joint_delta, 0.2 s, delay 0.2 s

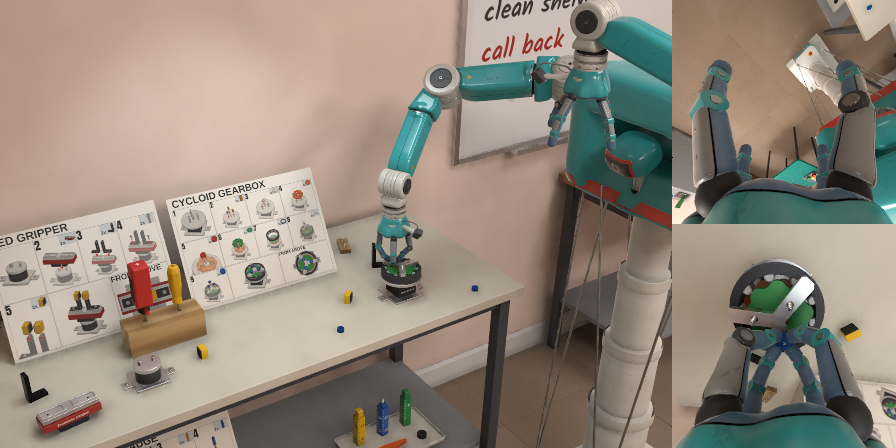R joints 66 63 -105 79 -83 46 -116, 451 -436 101, -1 0 -100, 79 -61 -1, 12, tips 0 -13 122, 13 0 122, 0 12 122, -12 0 122. L joints 111 42 -63 85 -64 110 -16, 409 92 607, 0 0 -100, 0 -100 0, 126, tips 0 73 123, 73 0 123, 0 -73 123, -73 0 123. Torso joints 624. Base. Camera 1551 1070 1151, -47 -76 -45, -85 53 -1

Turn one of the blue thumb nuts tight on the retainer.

R505500493501505495989488t500516490i477500485m500477484r525500483 L500501500501500500500500
